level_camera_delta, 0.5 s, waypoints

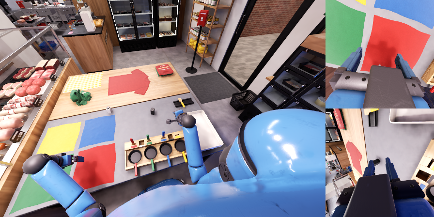R 96 638 472, -18 69 70, 37 71 -60, 33. L -536 702 166, -10 97 24, 93 0 37, 94. Base. Camera 820, 0 77 64, 100 0 0

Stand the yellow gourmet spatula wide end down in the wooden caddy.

R533519562486545543500 L500500500 B500500500
